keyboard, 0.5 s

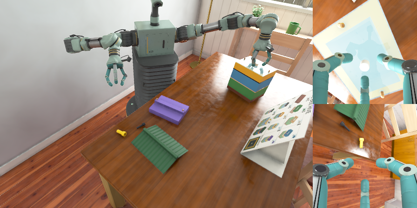R -202 605 825, 11 64 -76, -78 -42 -47, 50, tips 0 -33 146, 28 17 146, -28 17 146. L 645 576 1026, 7 99 -10, -83 0 -56, 53, tips 0 35 146, 30 -17 147, -29 -17 146. Base. Camera 807, 2 68 74, 100 -3 0

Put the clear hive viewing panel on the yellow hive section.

L> a2 r10 z4 middle -1 0 1
